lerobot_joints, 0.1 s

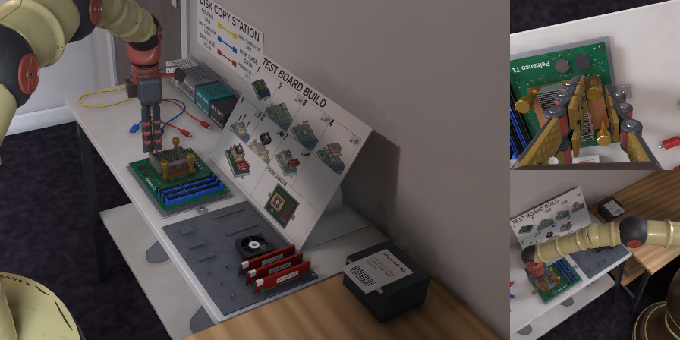R joints -47 65 13 43 0 59 -120, 591 592 77, 0 0 -100, 23 97 0, 23. Torso joints 265. Camera 42 -562 830, 51 67 -55, 81 -58 4
{"j1.pos": -46.6, "j2.pos": 64.7, "j3.pos": 12.9, "j4.pos": 42.7, "j5.pos": -0.3, "j6.pos": 59.3, "j7.pos": -119.8, "grip.pos": 17, "t1.pos": 265.0}

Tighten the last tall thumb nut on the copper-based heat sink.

{"j1.pos": -46.6, "j2.pos": 64.6, "j3.pos": 12.9, "j4.pos": 42.8, "j5.pos": -0.3, "j6.pos": 59.1, "j7.pos": -151.8, "grip.pos": 0, "t1.pos": 264.9}
